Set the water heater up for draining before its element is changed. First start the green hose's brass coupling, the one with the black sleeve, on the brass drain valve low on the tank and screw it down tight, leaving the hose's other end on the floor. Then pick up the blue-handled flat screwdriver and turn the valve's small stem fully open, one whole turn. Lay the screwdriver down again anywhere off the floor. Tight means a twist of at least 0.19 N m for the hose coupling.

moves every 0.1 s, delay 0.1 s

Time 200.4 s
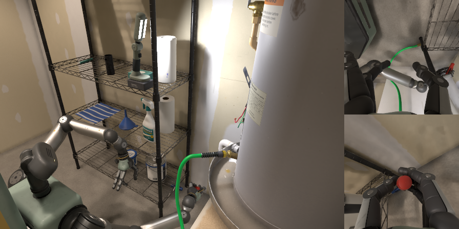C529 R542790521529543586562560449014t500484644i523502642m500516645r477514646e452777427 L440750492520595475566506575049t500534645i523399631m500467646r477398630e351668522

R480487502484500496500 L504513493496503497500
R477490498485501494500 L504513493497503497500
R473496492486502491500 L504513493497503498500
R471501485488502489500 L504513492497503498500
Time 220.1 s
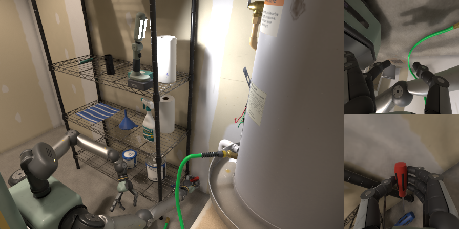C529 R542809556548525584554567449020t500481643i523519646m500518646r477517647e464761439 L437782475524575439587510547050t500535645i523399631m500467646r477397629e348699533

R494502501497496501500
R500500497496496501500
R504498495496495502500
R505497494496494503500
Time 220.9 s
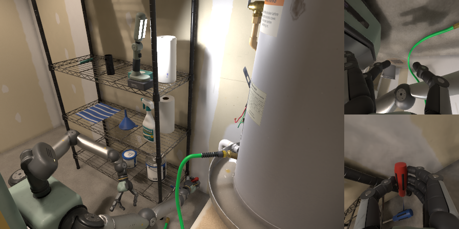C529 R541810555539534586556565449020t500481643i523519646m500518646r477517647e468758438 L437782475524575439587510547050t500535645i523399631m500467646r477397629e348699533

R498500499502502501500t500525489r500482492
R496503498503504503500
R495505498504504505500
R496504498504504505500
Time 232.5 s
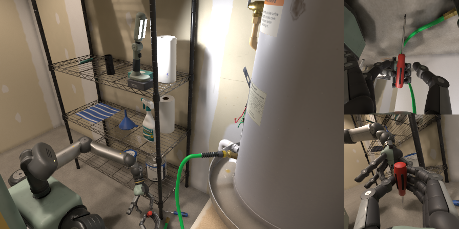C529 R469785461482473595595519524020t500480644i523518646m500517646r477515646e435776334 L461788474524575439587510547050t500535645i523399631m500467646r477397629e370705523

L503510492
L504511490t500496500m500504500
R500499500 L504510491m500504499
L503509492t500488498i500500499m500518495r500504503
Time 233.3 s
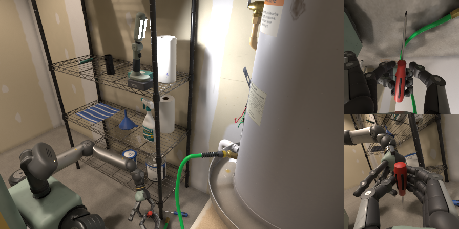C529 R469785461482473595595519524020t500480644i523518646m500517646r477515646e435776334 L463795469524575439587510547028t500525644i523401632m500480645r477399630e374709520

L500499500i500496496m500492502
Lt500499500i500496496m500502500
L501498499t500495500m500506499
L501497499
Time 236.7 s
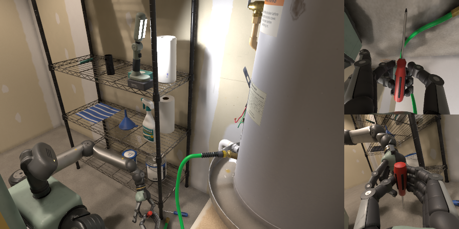C529 R469785461482473595595519524020t500480644i523518646m500517646r477515646e435776334 L464794468524575439587510547027t500523644i523422647m500478646r477418643e374709520

L500499500i500496498
Rt500526488i500483493m500484493r500485494
Lt500502501i500481488m500500501r500479486
Li500475482m500503501
Lm500504501
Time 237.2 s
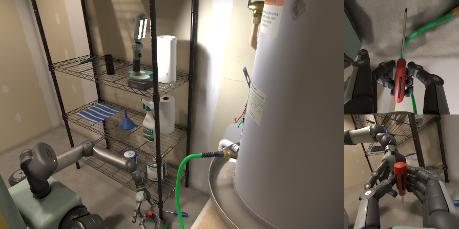C529 R469785461482473595595519524019t500480644i523518646m500517646r477515646e435776334 L464794468524575439587510547027t500523644i523416643m500478646r477408637e374710520

Lm500505500
Lt500499500m500502499
Lt500489496i500495496m500517493r500501501
Lt500480492i500499499m500530485r500504504
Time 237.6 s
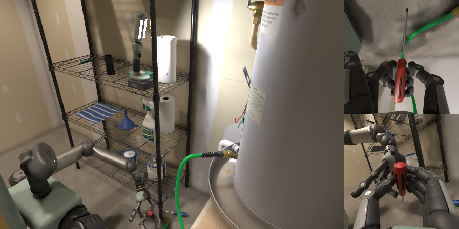C529 R469785461482473595595519523019t500480644i523518646m500517646r477516646e435776334 L464794468524575439587510547025t500524645i523403634m500481647r477398629e374710520

Lt500483494i500504503m500525488r500508507
Lt500483494i500507505m500525488
Li500506505m500526488r500507505
Lt500483493i500507505m500527487r500506505
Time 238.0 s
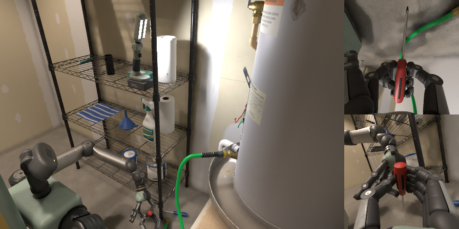C529 R469785461482473594595519524019t500480644i523518646m500517646r477515646e435776335 L464795468524575439587510547019t500521644i523406636m500483646r477405635e374710520

Lt500482493i500507504r500506504
Li500505503m500528486r500507504
Lt500481493i500504503m500529486r500505503
Lt500481492i500506503m500530485r500505503
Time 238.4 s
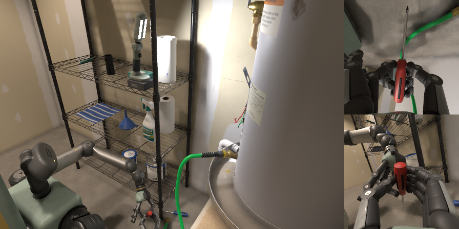C529 R469785461482473594595519524019t500480644i523518646m500517646r477515646e435776335 L464795468524575439587510547019t500520644i523413641m500483646r477413641e374710520

Lt500480492i500504502m500531484r500505503
Li500500499r500504502
Lt500479491i500501500m500532483
Li500503501m500533482
Lt500478490i500505502m500534481r500502501
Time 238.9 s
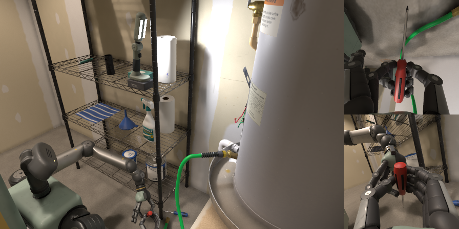C529 R469785461482473594595519524019t500480644i523518646m500517646r477515646e435776335 L464795468524575439587510547019t500520644i523418643m500483646r477418644e374710520

Li500505502m500535481
Lt500477490m500536480r500502501
Lt500477489m500536479
Lt500476489m500536479
Lt500479491m500532483r500501500
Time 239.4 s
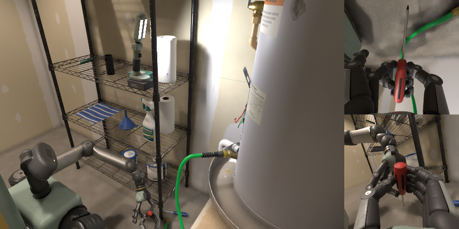C529 R469785461482473594595519524019t500480644i523518646m500517646r477515646e435776335 L464795468524575439588510547018t500520644i523422645m500484645r477420645e374710520

Lt500491497m500515495
Lt500501500m500500501r500499500
Lm500499500r500499500
Lt500501500
Lt500501500m500500499
Lt500502500m500499499
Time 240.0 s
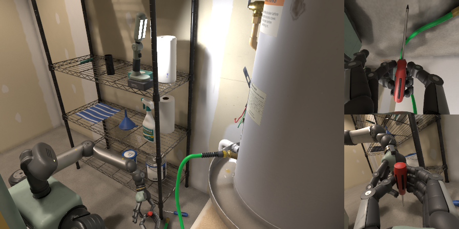C529 R469785461482473594595519524019t500480644i523518646m500517646r477515646e435776335 L464794468524575439587510547022t500522644i523422645m500481646r477420645e374710520

Lm500499499
Lt500502499
Lt500501500
hold
L499498501t500499500
L499497503t500498500
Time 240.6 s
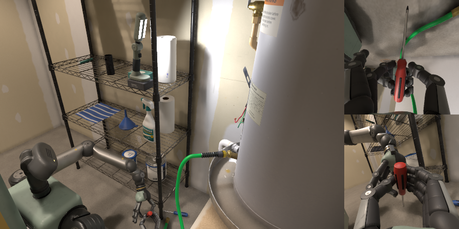C529 R469785461482473595595519523019t500480644i523518646m500517646r477515646e435776334 L464794468524575439587510547026t500524644i523422645m500480646r477420645e374710520

hold
hold
hold
Lt500500501i500475484m500498501r500478484
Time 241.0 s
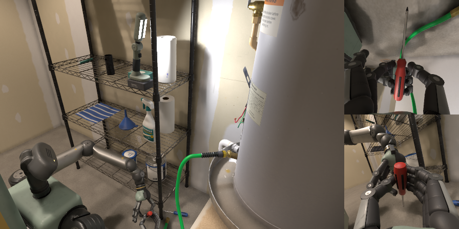C529 R469785461482473595595519523019t500480644i523518646m500517646r477515646e435776334 L464794469524575439587510547026t500523644i523422645m500479646r477420645e374709520

Lt500497501
hold
Lt500496500r500492494
Lt500498499m500505499
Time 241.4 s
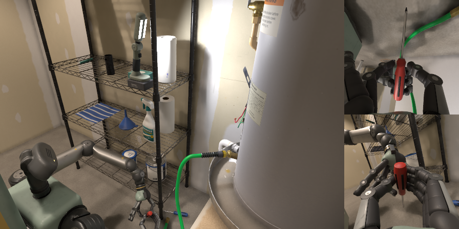C529 R469785461482473595595519524019t500480644i523518646m500517646r477515646e435776334 L464794469524575439587510547026t500521645i523399630m500477647r477399630e374709520

Lt500486494i500503503m500523491r500501502
Lt500476489i500506505m500538481r500506505
Lt500471485m500542475r500506505
L499499500i500506505r500509507
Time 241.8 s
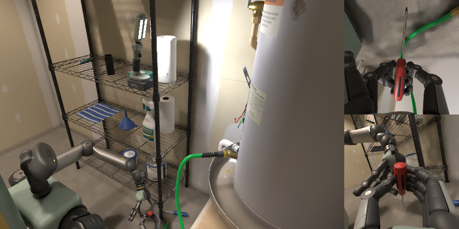C529 R469785461482473595595519524019t500480644i523518646m500517646r477515646e435776334 L464794469524575439587510547021t500519644i523401633m500481646r477402633e374709520

Lt500471485i500506505m500541475r500506504
Li500507505r500504503
Li500507505
hold
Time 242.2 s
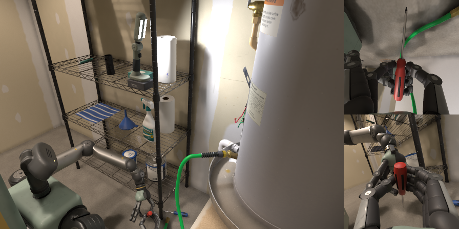C529 R469785461482473595595519524019t500480644i523518646m500517646r477515646e435776334 L464794469524575439587510547020t500519644i523409638m500481646r477412641e374709520

Li500505503r500499499
hold
hold
Li500503501r500503501
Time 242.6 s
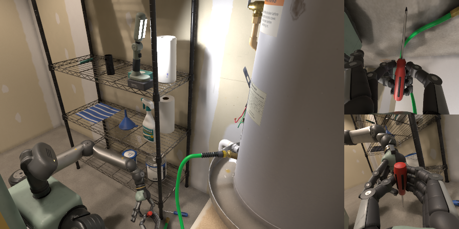C529 R469785461482473595595519524019t500480644i523518646m500517646r477515646e435776334 L464794469524575439587510547020t500519644i523415642m500481646r477411640e374709520

Li500503501r500504502
Li500503501r500505503
Li500504502r500506503
Li500505502
Rt500517493i500490496m500491496r500492497
Rt500503499i500498499m500498499r500498499 Lr500503501
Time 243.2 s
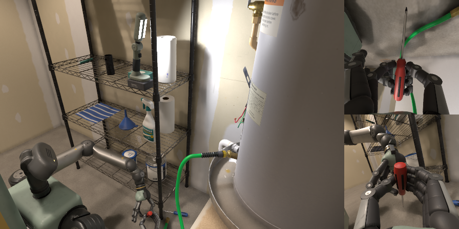C529 R469785461482473595595519524019t500480644i523518646m500517646r477515646e435776334 L464794469524575439587510547020t500519644i523421644m500481646r477419644e374709520

Rt500499500i500501500m500501500r500501500
hold
Rt500500499i500501500m500501500r500501500
Rt500500499i500501500m500501500r500501500
Rt500497500i500504500m500504500r500504500
Rt500492500i500508500m500509500r500511500
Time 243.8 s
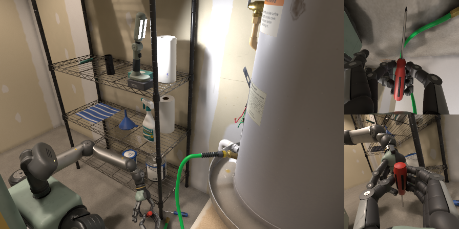C529 R469785461482473595595519524024t500477644i523520646m500519646r477517646e435776334 L464794469524575439587510547020t500519644i523423645m500481646r477422645e374709520

Rt500490500r500511500
Rt500494500m500507500
Rt500498501i500503501
Rm500502501
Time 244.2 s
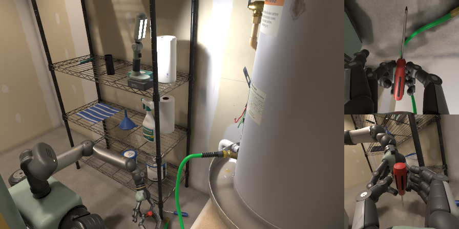C529 R469785461482473595595519524040t500469644i523527646m500527646r477527646e435776334 L464794469524575439587510547020t500519644i523423645m500481646r477422645e374709520

hold
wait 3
R501501492
R505507474
R509511466497502499500
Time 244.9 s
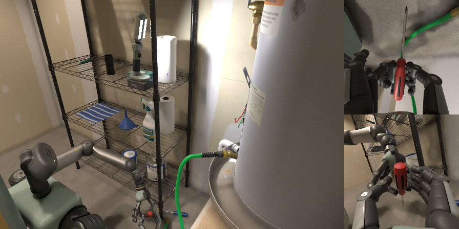C529 R470785460482473595595519524042t500469645i523529647m500529647r477529646e435776334 L464794469524575439587510547020t500519644i523423645m500481646r477422645e374709520

R512510480492507498500
R515508497488511497500 L496497501
R520508508487512497500 L487493503
R523509514487512496500 L478489505
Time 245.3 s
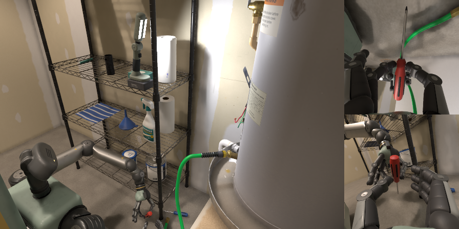C529 R475790451490483598597519513042t500469645i523529647m500529647r477529646e431771327 L463794469524575439587510547020t500519644i523423645m500481646r477422645e373709520

R525509518487513496500 L475488505e478488515
R527510520487513496500 L475487505
R527510521487513496500 L476487505
R527510522487513496500 L475488505
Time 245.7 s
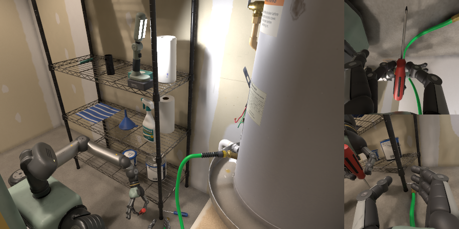C529 R486795458508503600599514492042t500469645i523529647m500529647r477529646e430774331 L454789471525575439587510548020t500519644i523423645m500481646r477422645e364705527

R526509522487513496500e509512519 L475488505
R527509522487513496500e510513521 L475488505
R527509522486513496500 L476488505
R526508522486513496500 L480490504
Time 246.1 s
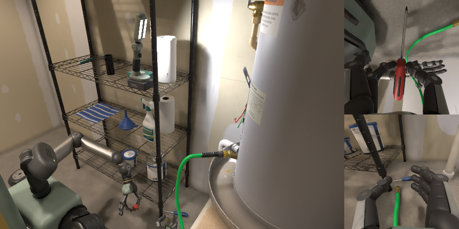C529 R499800468527520594596505471042t500469645i523529647m500529647r477529646e434780339 L443784473525575439587510548020t500519644i523423645m500481646r477422645e353701532

R526507522486513496500 L488493503
R526507521486512497500
R527507520486512497500 L500500499500501500500
R528505520485512497500
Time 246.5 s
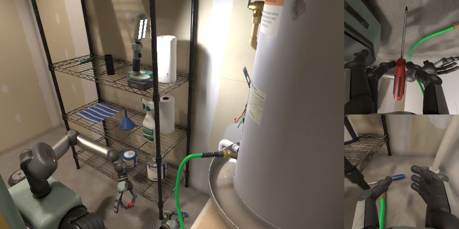C529 R511804477545537581589492454042t500469645i523529647m500529647r477529646e439786353 L437782475524575439587510548020t500519644i523423645m500481646r477422645e348699533

R530504520484511499500e522506542 L500499500
R532501520484510500500
R536499519483509502500
R540496517483507505500
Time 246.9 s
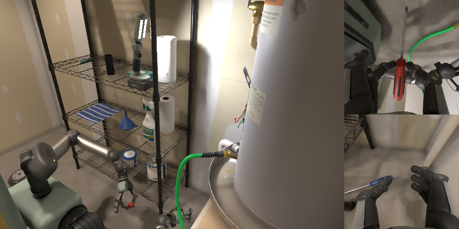C529 R524807486557552563580479444042t500469645i523529647m500529647r477529646e447789370 L438782475524575439588510547020t500519644i523423645m500481646r477422645e349699533

R545490514485505507500
R539489510488503508500
R521492505
hold
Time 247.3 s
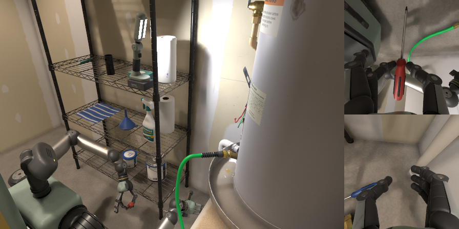C529 R542804491556570545578474444042t500469645i523529647m500529647r477529646e460785394 L438782475524575439588510547020t500519644i523423645m500481646r477422645e349699533

R499499500500500500500
R500498500
hold
hold
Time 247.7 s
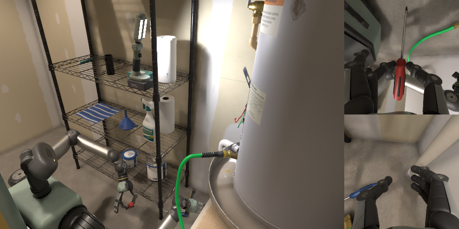C529 R543804492555571544579474444042t500469645i523529647m500529647r477529646e460784396 L438782475524575439588510547020t500519644i523423645m500481646r477422645e349699533

R499499500499499500500
R499500501498497499500
R499501502496496498500
R498502503495494497500e502499502
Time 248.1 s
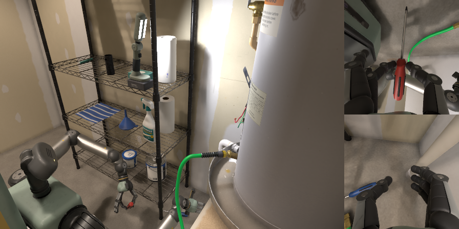C529 R543804492554572544580472447042t500469645i523529647m500529647r477529646e460784396 L438782475524575439588510547020t500519644i523423645m500481646r477422645e349699533

R496502504493491496500
R496503505492489496500e500499505
R496503505490487495500e500498507
R495505506489485495500e501498507
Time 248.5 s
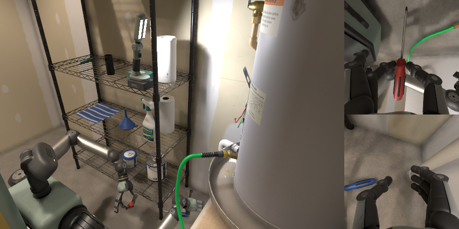C529 R542806494552574543585463462042t500469645i523529647m500529647r477529646e461783397 L438782475524575439588510547020t500519644i523423645m500481646r477422645e349699533

R494506507487483494500e503498507
R494506508486481493500e503498508
R493506508486478492500e503497508
R493506508485477492500e503496508
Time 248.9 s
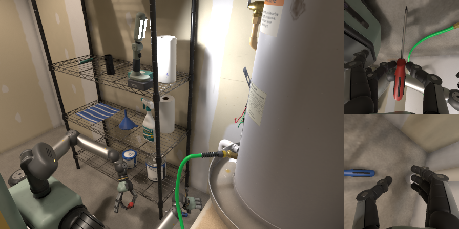C529 R539809497548577542586450494042t500469645i523529647m500529647r477529646e462783400 L438782475524575439588510547020t500519644i523423645m500481646r477422645e349699533

R492507508484475491500e503496510
R492507509483473491500e503495511
R491508508482471490500e503495511
R491507509482470490500e504495511
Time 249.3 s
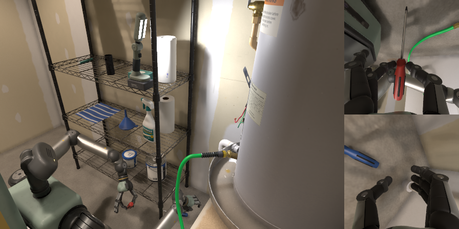C529 R536813501542582540572443539042t500469645i523529647m500529647r477529646e463781404 L438782475524575439588510547020t500519644i523423645m500481646r477422645e349699533

R490508508482468490500e504495512
R490506508482466490500e504494512
R489506508481465490500e503493513
R489506507481464490500e504493513
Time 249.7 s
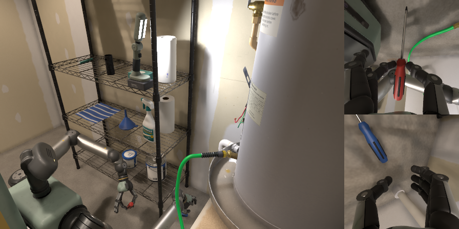C529 R531817504536586536533452581042t500469645i523529647m500529647r477529646e465779409 L438782475524575439588510547020t500519644i523423645m500481646r477422645e349699533

R490506506482463490500e504493512
R491505506482461490500e504492512
R490505506482460491500e504491513
R490504504483460491500e504491513
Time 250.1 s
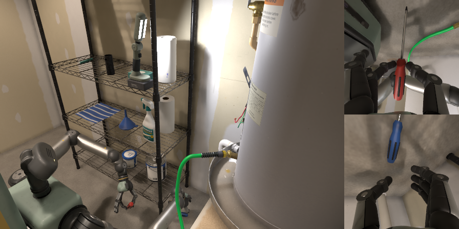C529 R527820507531590530476476594042t500469645i523529647m500529647r477529646e467776414 L438782475524575439588510547020t500519644i523423645m500481646r477422645e349699533

R490504504483459491500e504492512
R490503503484460492500e503492512
R491502503484460492500e503491513
R491502502484460493500e504490512
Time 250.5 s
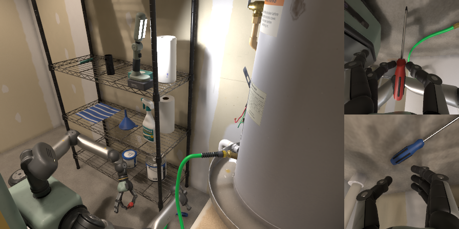C529 R522822508525594524424504565042t500469645i523529647m500529647r477529646e468772419 L438782475524575439588510547020t500519644i523423645m500481646r477422645e349699533

R492501501485461494500e504490512
R493500500486462494500e503491511
R494500500487462494500e503491510
R494499500487462495500e503490510
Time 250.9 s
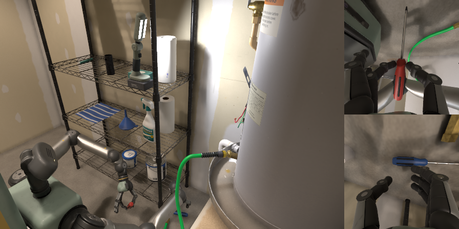C529 R519823509523596517403521509042t500469645i523529647m500529647r477529646e470768424 L438782475524575439588510547020t500519644i523423645m500481646r477422645e349699533

R494499499488464496500e503491510
R494498499488465496500e503491510
R495499498489467497500e502491509
R496497499490470498500e502491509
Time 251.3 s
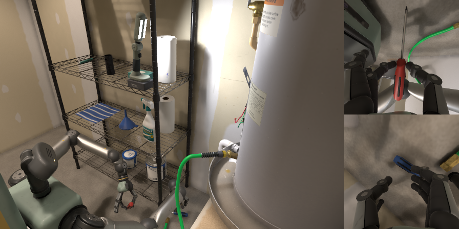C529 R517823508521597511414524455042t500469645i523529647m500529647r477529646e471765428 L438782475524575439588510547020t500519644i523423645m500481646r477422645e348699533

R496498498490471498500e502492508
R497497498491473498500e501493507
R498497498492476498500
R498497498493478499500e502494505
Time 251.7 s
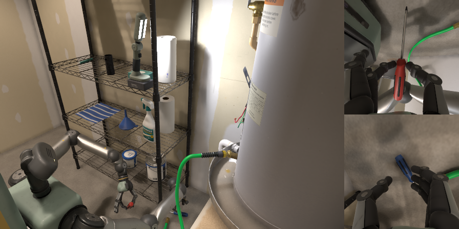C529 R515823507520598506442517421042t500469645i523529647m500529647r477529646e471761431 L438782475524575439588510547020t500519644i523423645m500481646r477422645e348699533

R498497498494480499500
R498498498494483500500
R499498498495486500500e500496504
R499497499496488499500
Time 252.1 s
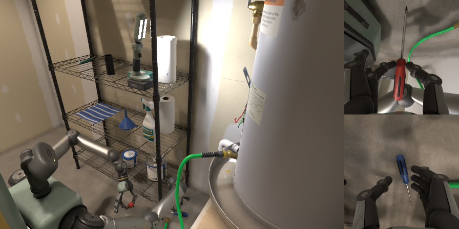C529 R515822507519598502467509406042t500469645i523529647m500529647r477529646e473758433 L438782475524575439588510547020t500519644i523423645m500481646r477422645e349699533

R498499499497491499500
R500498499498494500500
hold
R500498500500499500500
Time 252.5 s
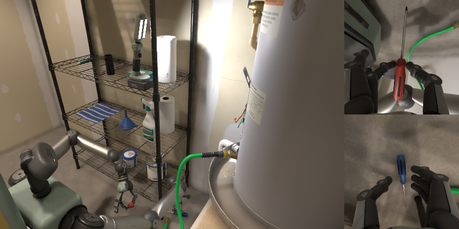C529 R514822506520598501478505402042t500469645i523529647m500529647r477529646e472757434 L438782475524575439588510547020t500519644i523423645m500481646r477422645e349699533

hold
hold
R502507499t500502500i500498500m500498500r500499500
R504516499t500503499
R506521498t500510498i500495499m500495499r500495499
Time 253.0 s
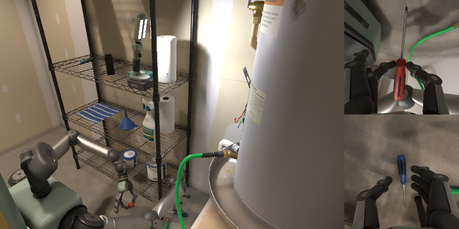C529 R515823507520598501479505402041t500470645i523529647m500529647r477529646e473757434 L438782475524575439588510547020t500519644i523423645m500481646r477422645e349699533

R505520499t500501500i500499500m500499500r500500501
R505517499r500499500
R504514500
R503511500
